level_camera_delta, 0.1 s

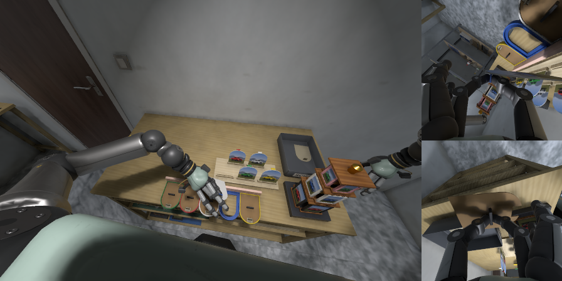R 676 612 296, -23 97 8, -35 0 -94, 0, tips 0 -11 143, 23 77 146, 0 7 147, -23 77 145. L 30 552 191, 70 63 -35, -1 49 87, 0, tips 0 7 144, 23 -78 145, 0 -9 146, -23 -79 145. Base. Head 11 50. Camera 744, 0 77 64, 100 0 0

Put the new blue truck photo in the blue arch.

R500500500t500513494i500500500m500479489r500500500 L525545470526516505500t500493497i500501500m500511494r500500500 B500500500
